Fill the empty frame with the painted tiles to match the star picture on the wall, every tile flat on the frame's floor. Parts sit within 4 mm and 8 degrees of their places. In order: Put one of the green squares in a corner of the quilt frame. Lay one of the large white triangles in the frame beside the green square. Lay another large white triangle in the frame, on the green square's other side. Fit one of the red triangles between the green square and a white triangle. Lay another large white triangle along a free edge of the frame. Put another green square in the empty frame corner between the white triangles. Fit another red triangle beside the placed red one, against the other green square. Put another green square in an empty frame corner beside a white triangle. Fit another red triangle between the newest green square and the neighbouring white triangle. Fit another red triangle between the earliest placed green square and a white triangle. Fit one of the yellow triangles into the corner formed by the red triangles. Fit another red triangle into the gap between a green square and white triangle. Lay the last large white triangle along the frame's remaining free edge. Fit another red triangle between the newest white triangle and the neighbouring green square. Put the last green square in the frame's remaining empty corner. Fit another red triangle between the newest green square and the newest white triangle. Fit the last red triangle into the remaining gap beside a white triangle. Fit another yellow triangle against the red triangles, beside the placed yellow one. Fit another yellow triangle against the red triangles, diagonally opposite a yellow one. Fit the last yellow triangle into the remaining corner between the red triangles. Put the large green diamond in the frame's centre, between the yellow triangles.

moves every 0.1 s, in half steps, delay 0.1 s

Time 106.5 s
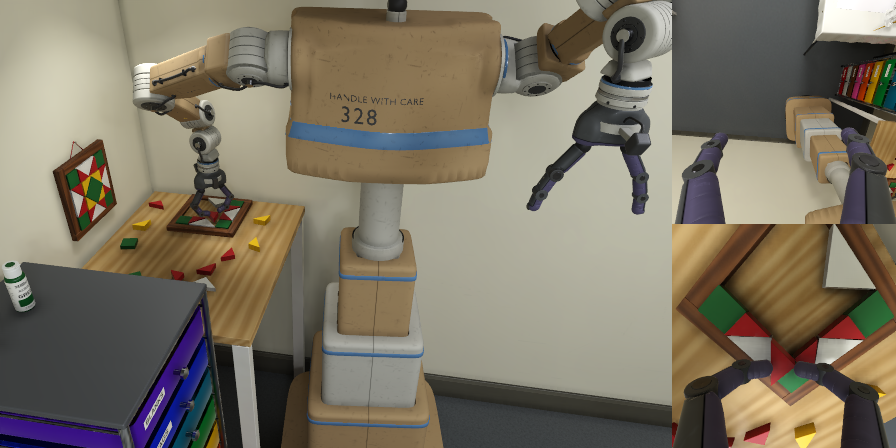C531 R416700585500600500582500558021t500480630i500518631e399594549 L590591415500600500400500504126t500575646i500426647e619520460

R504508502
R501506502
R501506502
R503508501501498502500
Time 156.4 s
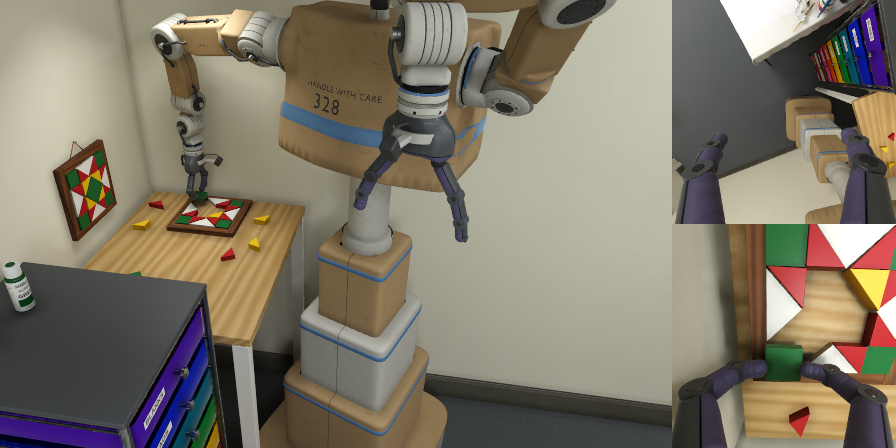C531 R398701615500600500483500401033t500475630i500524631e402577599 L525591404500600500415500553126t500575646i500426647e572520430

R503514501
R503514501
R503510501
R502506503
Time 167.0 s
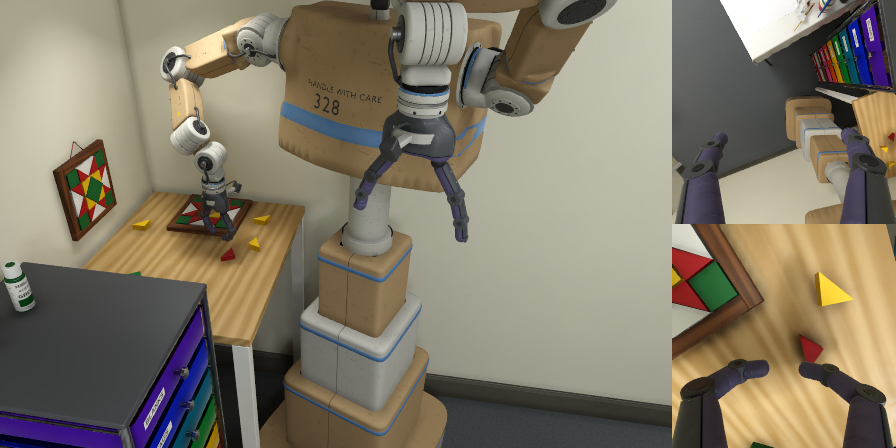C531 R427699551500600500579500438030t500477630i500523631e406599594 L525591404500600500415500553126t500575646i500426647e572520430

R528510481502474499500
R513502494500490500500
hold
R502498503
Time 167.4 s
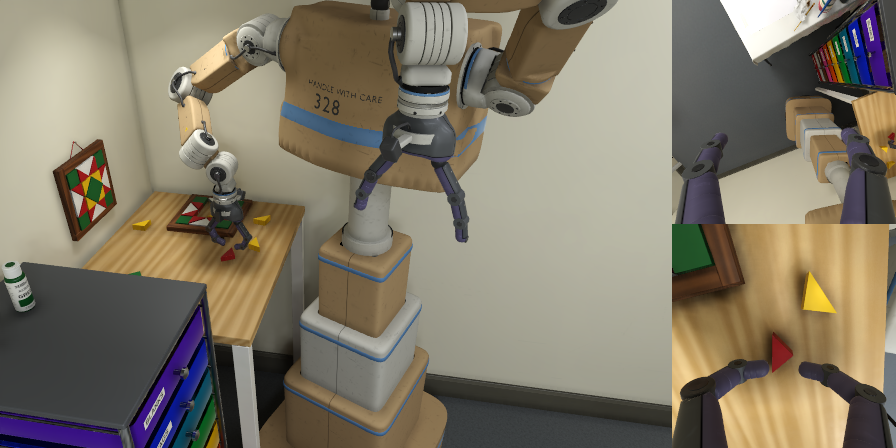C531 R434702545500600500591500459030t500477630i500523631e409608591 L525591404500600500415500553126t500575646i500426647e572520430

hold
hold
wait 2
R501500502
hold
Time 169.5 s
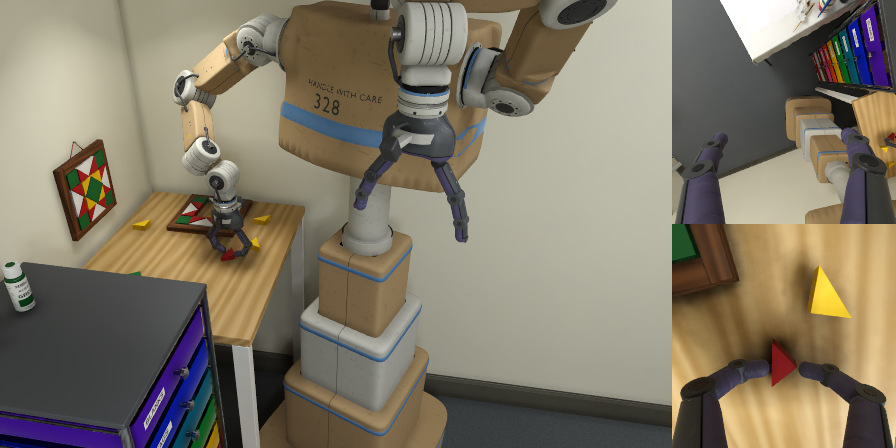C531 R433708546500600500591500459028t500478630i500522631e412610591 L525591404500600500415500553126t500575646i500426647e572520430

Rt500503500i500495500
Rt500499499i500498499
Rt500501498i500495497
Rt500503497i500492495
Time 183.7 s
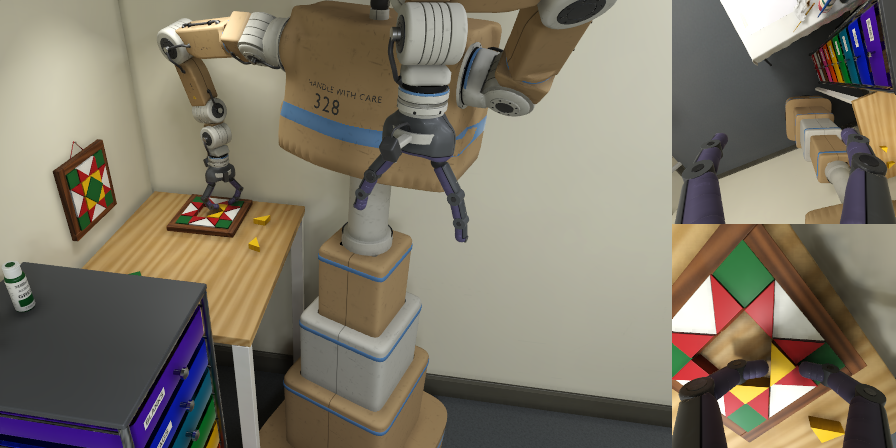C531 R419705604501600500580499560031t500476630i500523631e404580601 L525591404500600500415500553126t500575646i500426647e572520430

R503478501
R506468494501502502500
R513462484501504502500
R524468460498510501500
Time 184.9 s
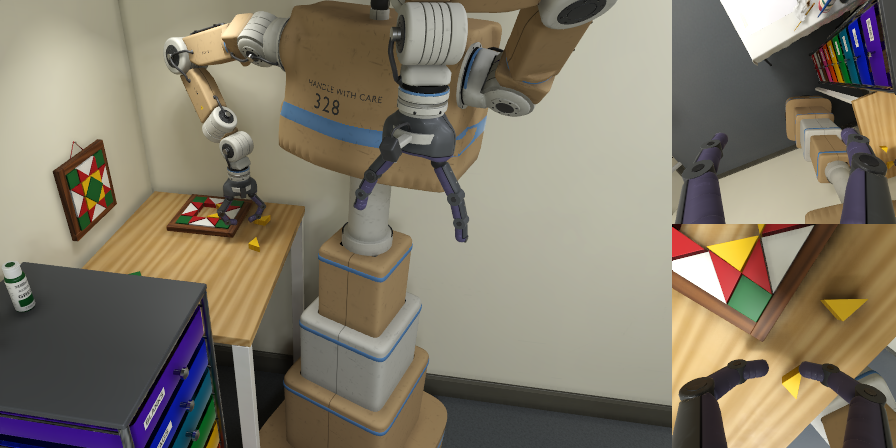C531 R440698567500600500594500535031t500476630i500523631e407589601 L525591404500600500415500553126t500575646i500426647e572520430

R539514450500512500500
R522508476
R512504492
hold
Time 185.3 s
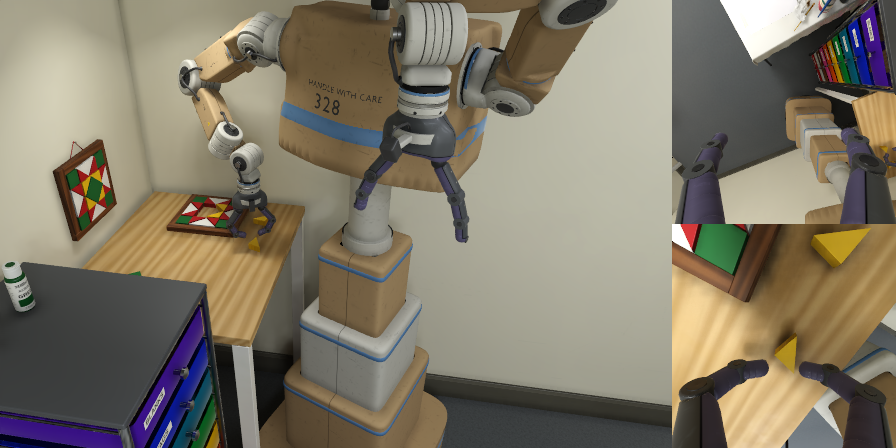C531 R447701557500600500596500528031t500476630i500523631e413604600 L525591404500600500415500553126t500575646i500426647e572520430

hold
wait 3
R502498503
hold
R502498503
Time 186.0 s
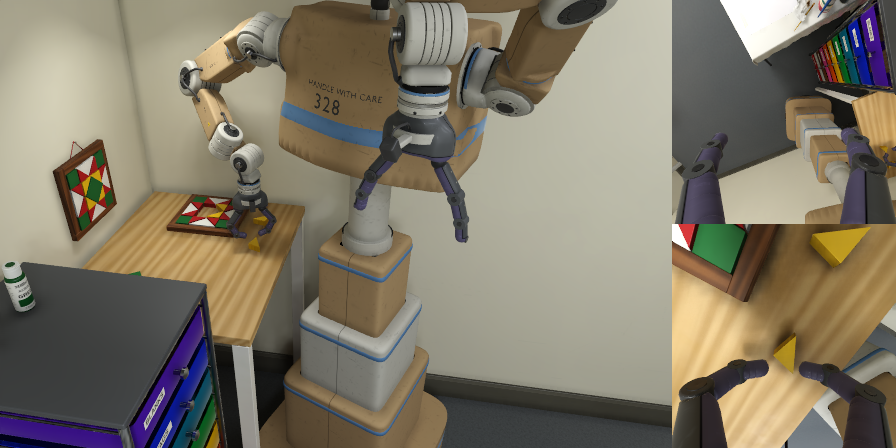C531 R447701558500600500596500529031t500476630i500523631e414604600 L525591404500600500415500553126t500575646i500426647e572520430

hold
hold
R501508502
R502516503
R504520502
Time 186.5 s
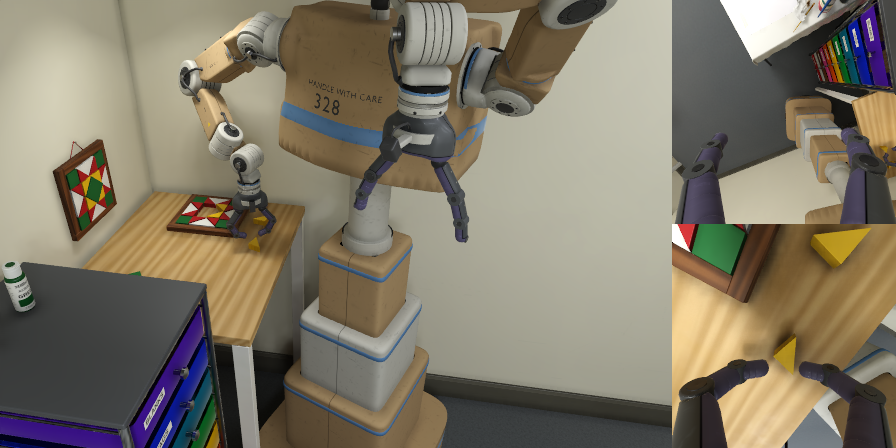C531 R447702558500600500596500529031t500476630i500523631e414604600 L525591404500600500415500553126t500575646i500426647e572520430

R503520501
R503516501500502500500
R503510501
hold
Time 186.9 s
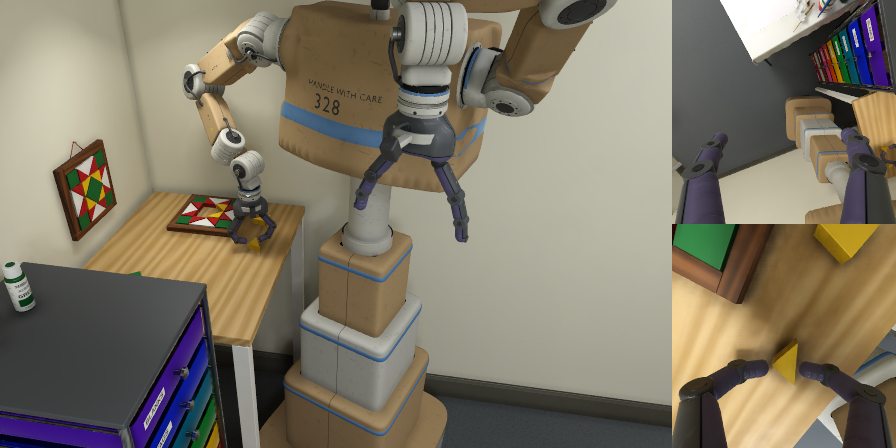C531 R447706558500600500596500528031t500476630i500523631e416607600 L525591404500600500415500553126t500575646i500426647e572520430

hold
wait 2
Rt500507500i500495500
hold
Ri500495500
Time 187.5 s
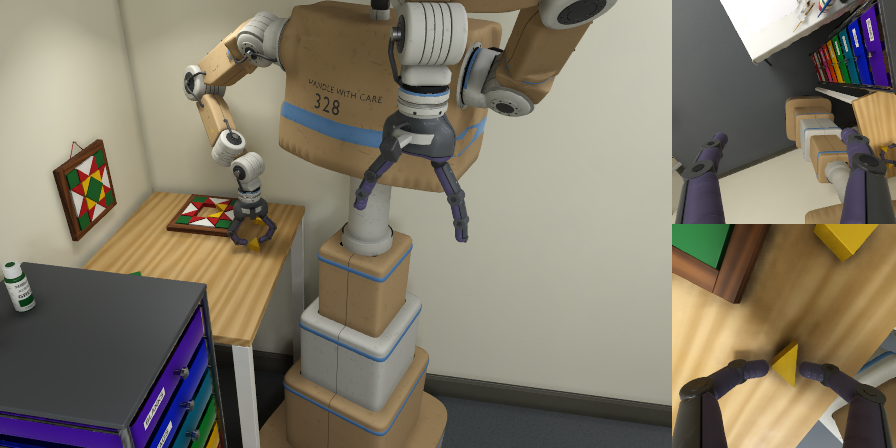C531 R447707558500600500596500528028t500478630i500522631e416607600 L525591404500600500415500553126t500575646i500426647e572520430

Ri500494500
Rt500499498i500497498
Rt500501497i500494496
R501498502t500504496i500492495
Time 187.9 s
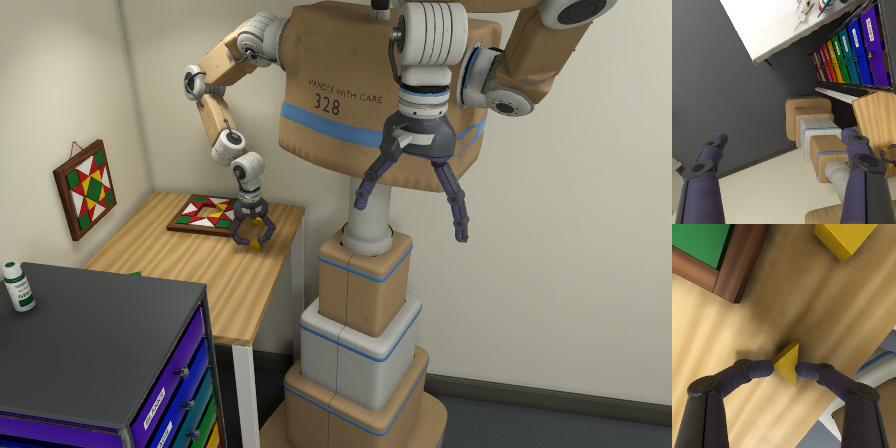C531 R447707558500600500596500528022t500481631i500519632e416607600 L525591404500600500415500553126t500575646i500426647e572520430

R501486502t500505498i500493497
R499472503t500506498i500492497
R489458512500508500500
R475452528500522500500
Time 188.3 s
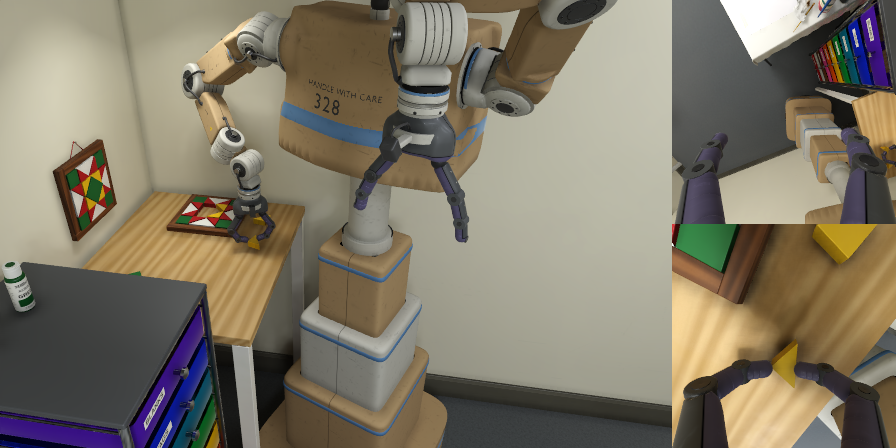C531 R447704558500600500596500528021t500480630i500518630e415605600 L525591404500600500415500553126t500575646i500426647e572520430

R454460557500542500500
R433472580500558500500
R416484598500570500500
R414492602498574501500
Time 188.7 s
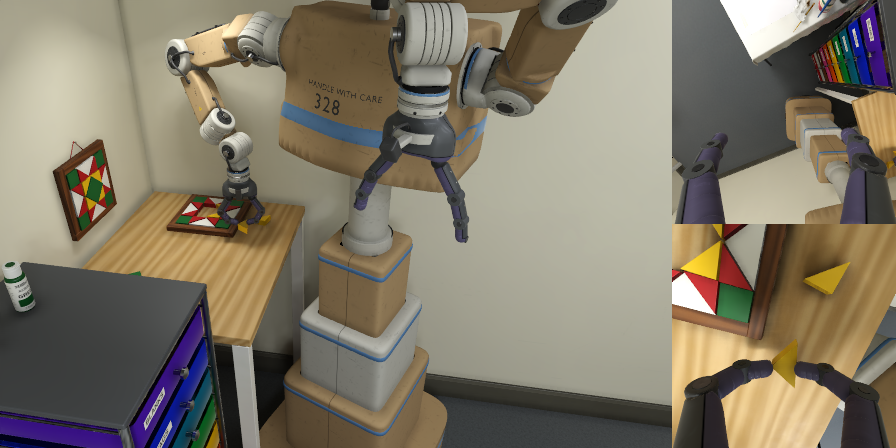C531 R437696569501600500600499499021t500481630i500518631e406587601 L525591404500600500415500553126t500575646i500426647e572520430

R410496607499576503500
R413498608499576503500
R415504604500574500500
R424508596500568500500
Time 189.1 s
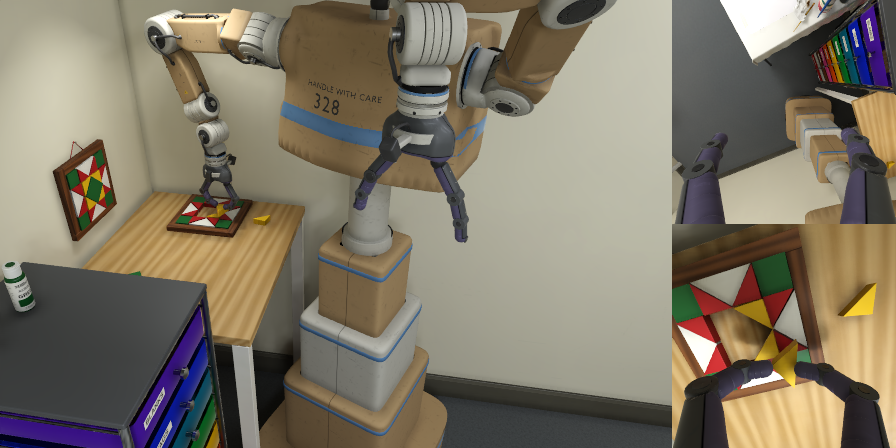C531 R418696591500600500585500448021t500481630i500518631e399573595 L525591404500600500415500553126t500575646i500426647e572520430

R445510570501550502500
R468508543501530502500
R487504520501514502500
hold
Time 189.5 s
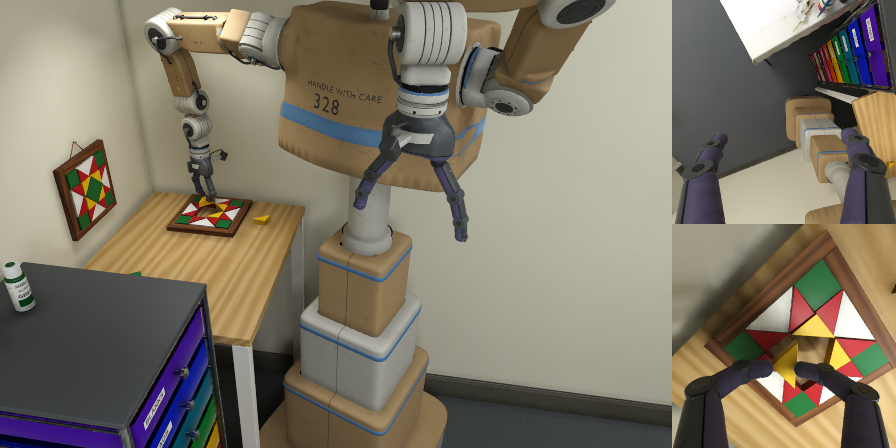C531 R405699606500600500560500420021t500481630i500518631e399573596 L525591404500600500415500553126t500575646i500426647e572520430

hold
hold
hold
hold
hold
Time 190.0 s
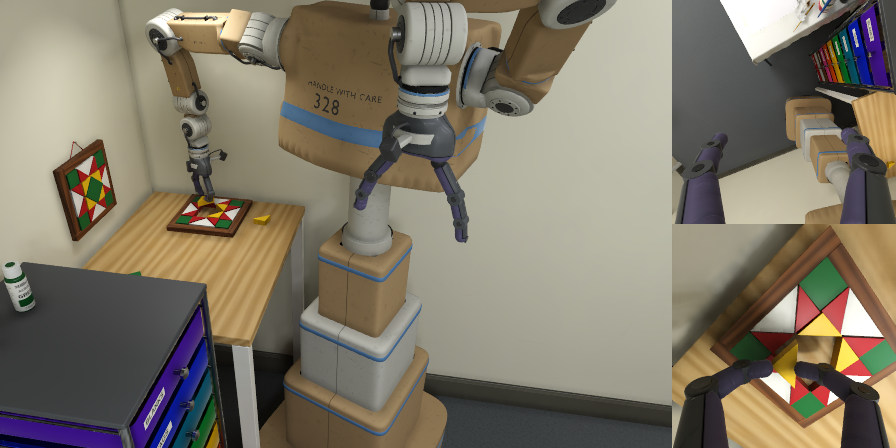C531 R405699606500600500558500419021t500481630i500518631e400574596 L525591404500600500415500553126t500575646i500426647e572520430

R503496498
hold
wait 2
R503502501500502500500
R506506501
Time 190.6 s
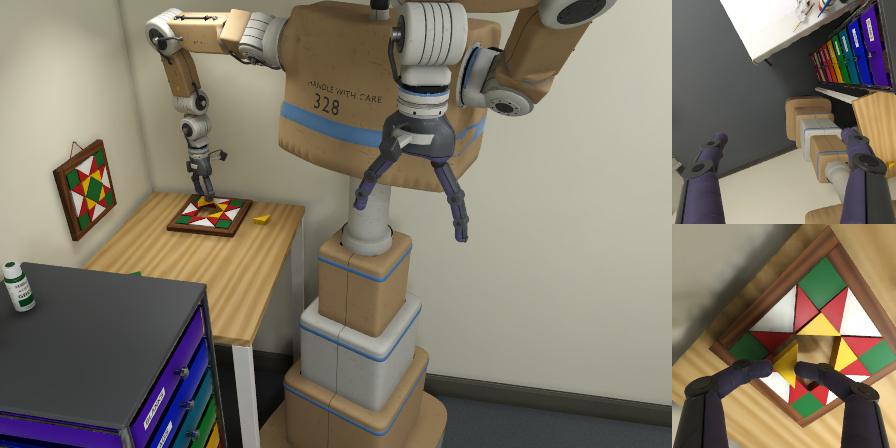C531 R405699606500600500558500419021t500481630i500518631e399573596 L525591404500600500415500553126t500575646i500426647e572520430

R506508501
R503508501
R500508500
R503510501
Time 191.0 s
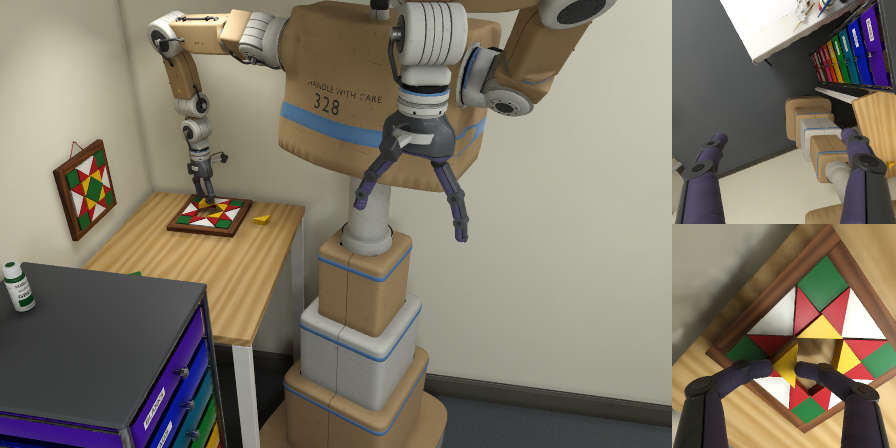C531 R405701606500600500558500418021t500481630i500518631e400575597 L525591404500600500415500553126t500575646i500426647e572520430

R504512502
R501510504
R501508504
hold
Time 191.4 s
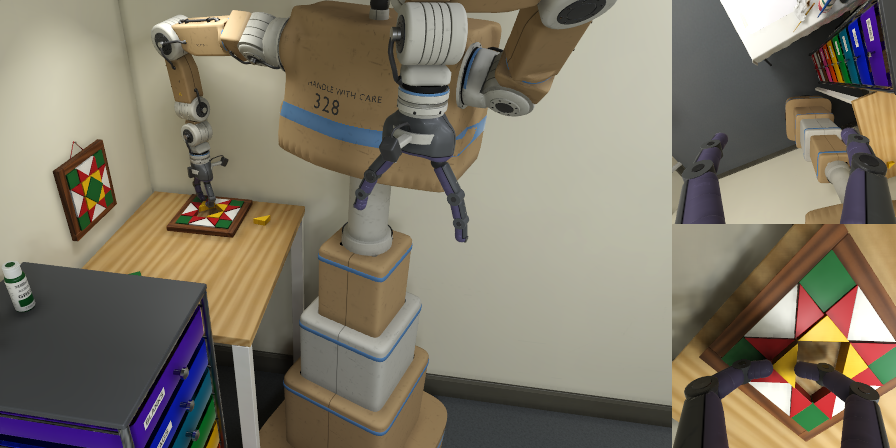C531 R405704607500600500558500418021t500481630i500518631e402578599 L525591404500600500415500553126t500575646i500426647e572520430

R501500502
hold
hold
hold
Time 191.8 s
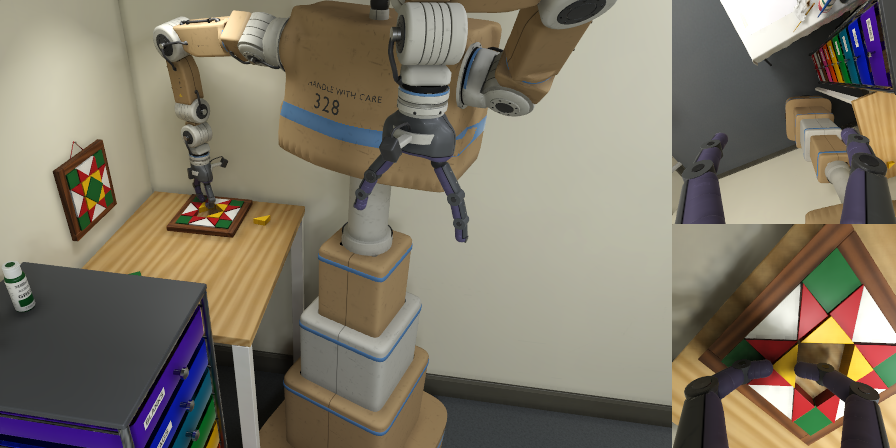C531 R405705607500600500558500418021t500481630i500518631e402579599 L525591404500600500415500553126t500575646i500426647e572520430

Rt500503499i500495498
Rt500500499i500499500
Rt500498500i500502500
Rt500495500i500505500
Rt500496500
Rt500498500
hold
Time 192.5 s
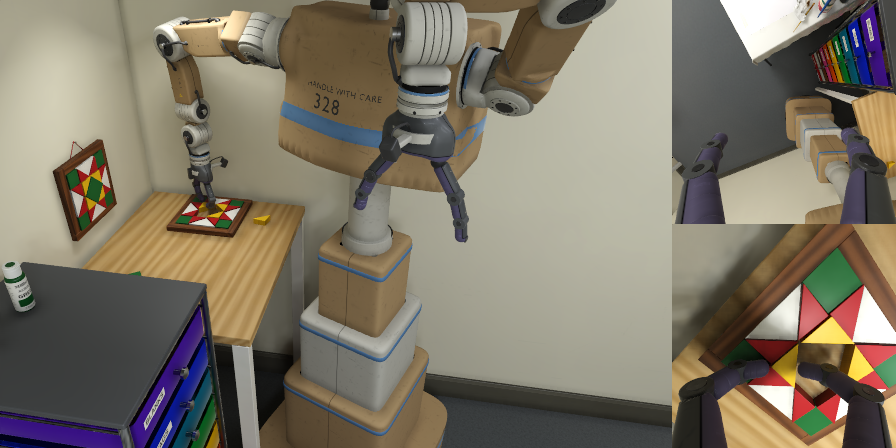C531 R405705607500600500558500418030t500476630i500523631e402579599 L525591404500600500415500553126t500575646i500426647e572520430

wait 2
R503496501
R503490501
R503478501
R511468498500502500500
R526462492
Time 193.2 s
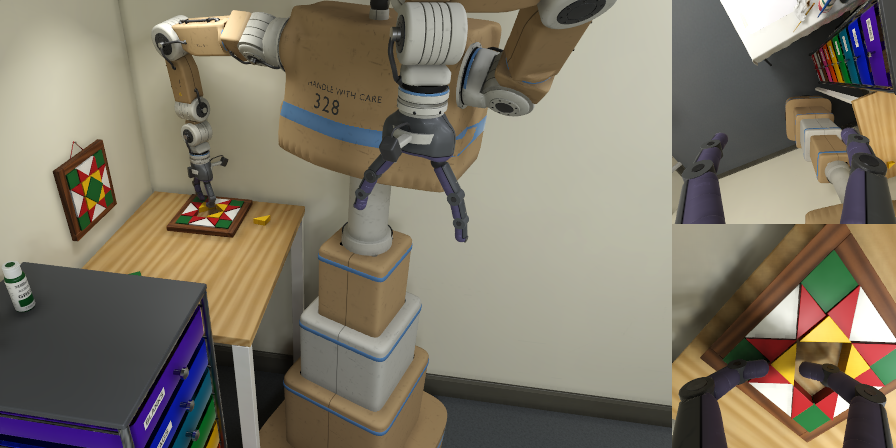C531 R405703607500600500558500418030t500476630i500523631e401577598 L525591404500600500415500553126t500575646i500426647e572520430

R554466484498506501500
R589482472498510501500
R614494463500512500500
R630498457500514500500
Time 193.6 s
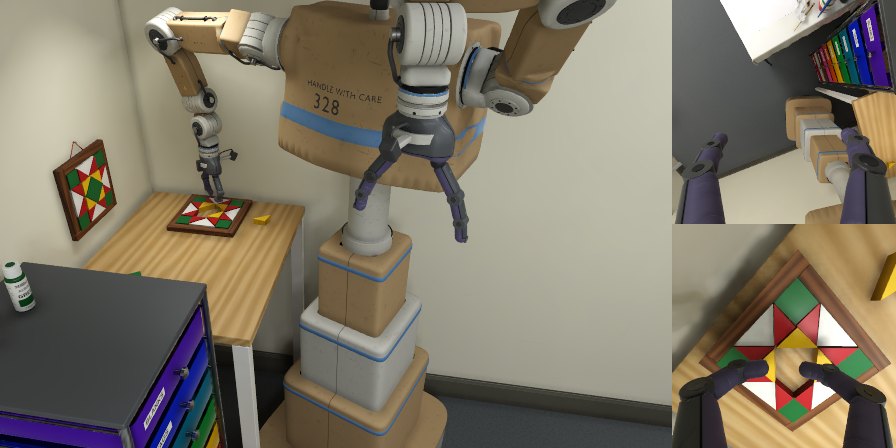C531 R415697603500600500554500416030t500476630i500523631e400574596 L525591404500600500415500553126t500575646i500426647e572520430

R631504455500514500500
R621514454500512500500
R602518459497510499500
R571514470497508499500
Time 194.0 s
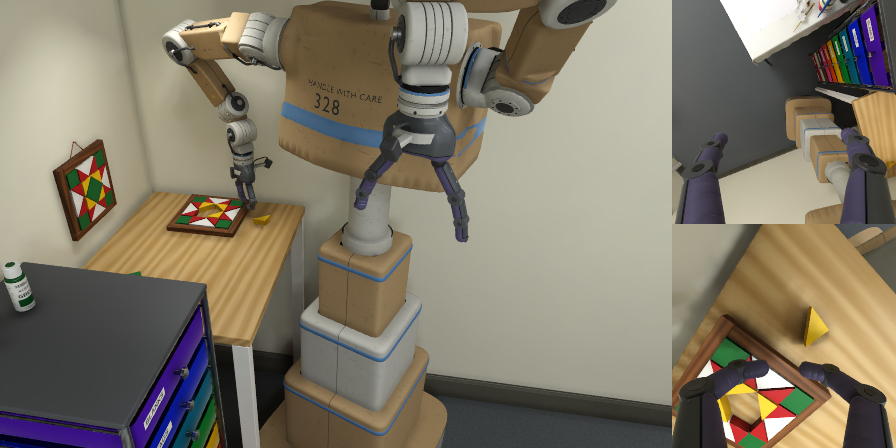C531 R442699594500600501546501411031t500476630i500523631e408584605 L525591404500600500415500553126t500575646i500426647e572520430

R538508482
R516502492500502500500
hold
hold
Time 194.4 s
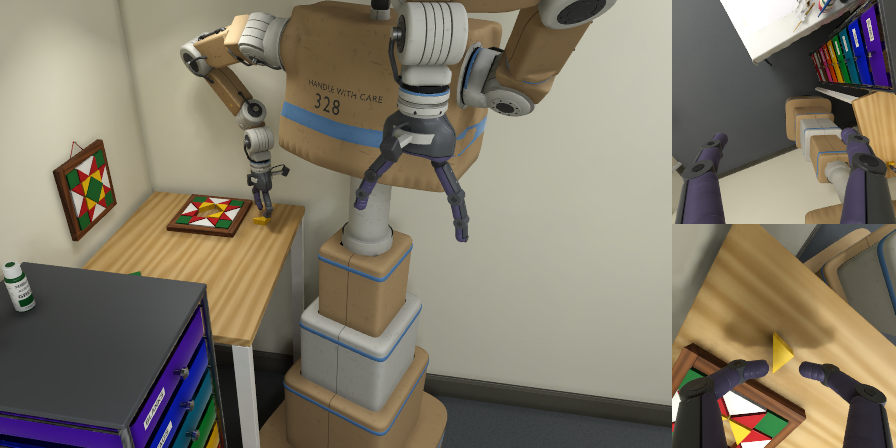C531 R451701590500600500542500409031t500476630i500523631e415590610 L525591404500600500415500553126t500575646i500426647e572520430

hold
hold
R501506502
R501516502
R503522501
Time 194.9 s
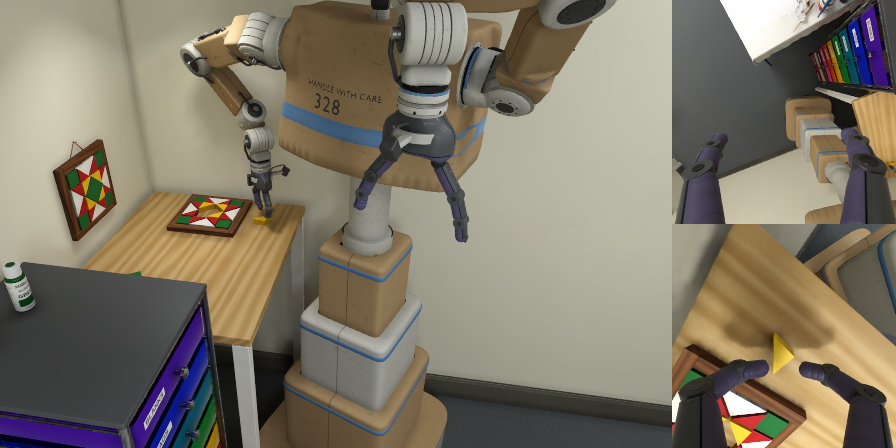C531 R451702590500600500542500409031t500476630i500523631e415591610 L525591404500600500415500553126t500575646i500426647e572520430

R503522501
R503514501
R503508501
hold
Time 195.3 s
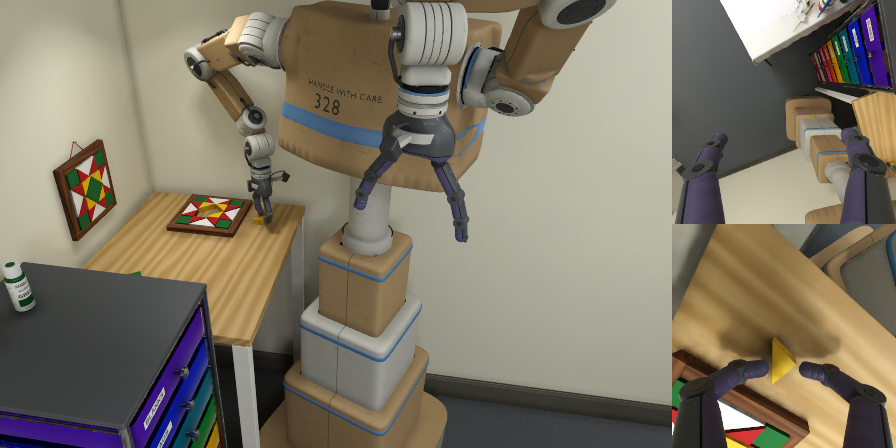C531 R451706590500600500542500409031t500476630i500523631e417594610 L525591404500600500415500553126t500575646i500426647e572520430

hold
R502498499
hold
Rt500507500i500495500
hold
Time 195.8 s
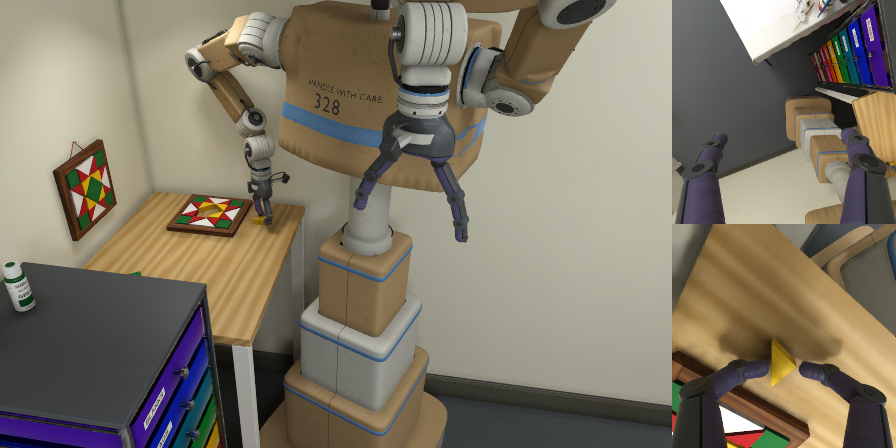C531 R451707590500600500542500409030t500477630i500523631e418594610 L525591404500600500415500553126t500575646i500426647e572520430

Ri500495500
Rt500499500
Rt500499499i500496498
Rt500502498i500494497
R503496501t500504497i500493496
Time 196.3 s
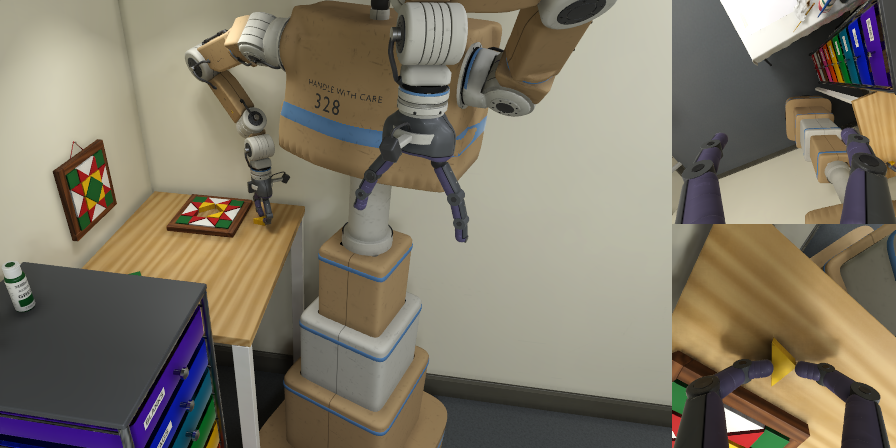C531 R451707590500600500542500409022t500480630i500519631e418594610 L525591404500600500415500553126t500575646i500426647e572520430

R503486501
R499472503500502500500t500506497i500492496
R490458507500510500500i500492497
R475450509500524500500
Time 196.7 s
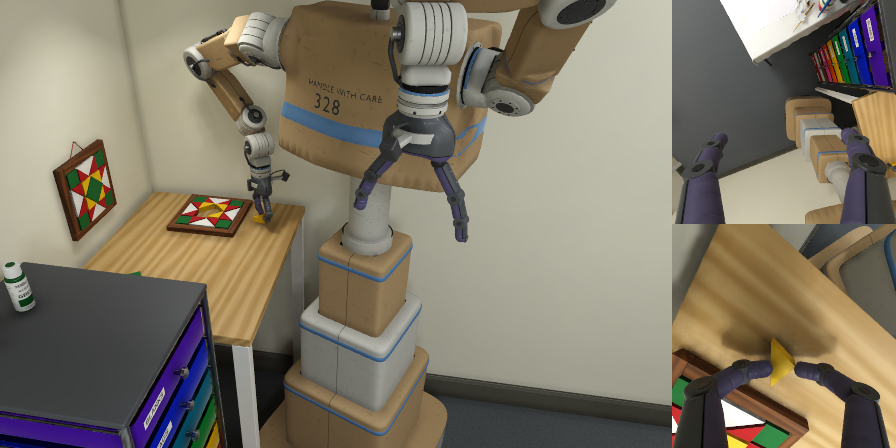C531 R451704590500600500542500409022t500480630i500518630e416592610 L525591404500600500415500553126t500575646i500426647e572520430

R447458511500546500500
R422472513500564500500
R405484512500578500500
R397492508500586500500
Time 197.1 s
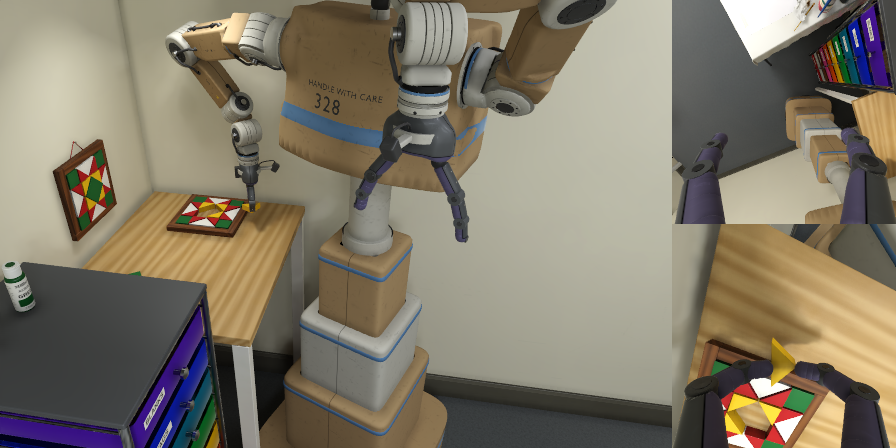C531 R440696592500600500513500401021t500481630i500519631e406581604 L525591404500600500415500553126t500575646i500426647e572520430

R395496505500588500500
R397498501501586502500
R401504498501582502500
R410510497500576500500
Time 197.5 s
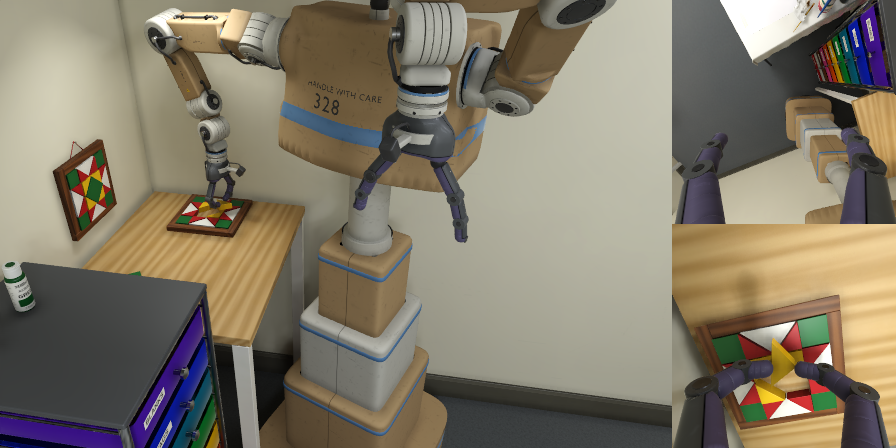C531 R418696593500600500452500412021t500481630i500519631e399572595 L525591404500600500415500553126t500575646i500426647e572520430

R434510498500556500500
R461508499500536500500
R483504499501518502500
R497498499
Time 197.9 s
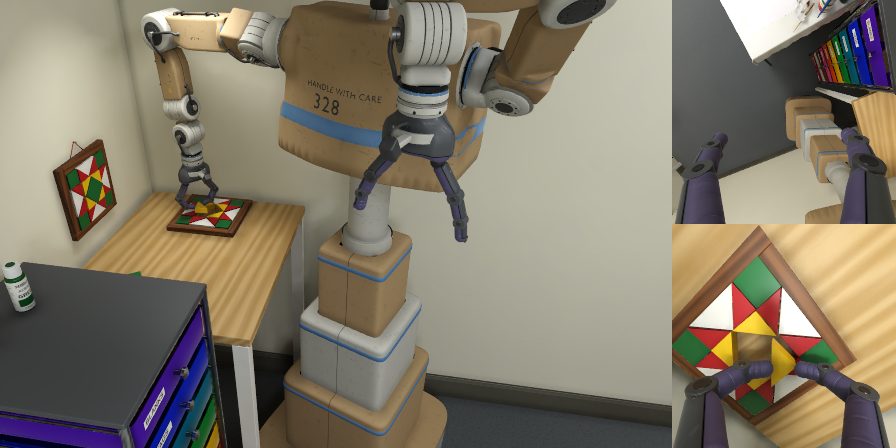C531 R403698592501600500420500440021t500481630i500519631e398572594 L525591404500600500415500553126t500575646i500426647e572520430

hold
hold
R504500499
R503504498
